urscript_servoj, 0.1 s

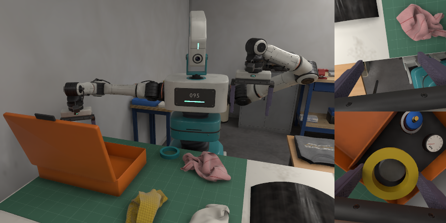R joints 119 85 -105 96 -86 104 -14, 381 -512 101, 0 1 -100, 42 -91 -1, 115. L joints 139 54 -95 110 -50 111 55, 323 242 281, -1 0 -100, -13 -99 0, 126. Torso joints 404. Base. Camera 1317 96 629, -92 -19 -34, -19 98 -1
servoj([2.0820, 1.4863, -1.8368, 1.6736, -1.4954, 1.8120, -0.2405]) # right
rq_move(25) # right
servoj([2.4205, 0.9346, -1.6641, 1.9136, -0.8655, 1.9416, 0.9614]) # left
rq_move(3) # left
set_torso([0.404])
set_base([0.000, 0.000, 0.0000])

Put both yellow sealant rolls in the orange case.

servoj([2.0655, 1.5011, -1.8422, 1.6752, -1.5104, 1.7918, -0.2550]) # right
rq_move(45) # right
servoj([2.4207, 0.9358, -1.6642, 1.9147, -0.8658, 1.9419, 0.9612]) # left
set_base([0.000, 0.000, -0.0004])
